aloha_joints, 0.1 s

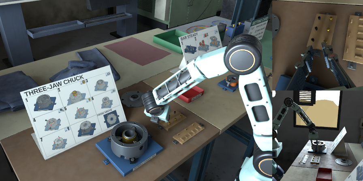R joints -12 23 0 117 -53 53 -54, 484 -85 78, 15 -62 -77, -97 -25 1, 25. Torso joints 325. Camera 69 690 805, 50 -67 -55, -79 -61 3
[-0.209, 0.395, 0.005, 2.048, -0.928, 0.932, -0.942, 0.18, 0.325]

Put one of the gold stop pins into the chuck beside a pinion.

[-0.310, 0.456, -0.060, 2.142, -1.130, 0.986, -0.679, 0.18, 0.325]
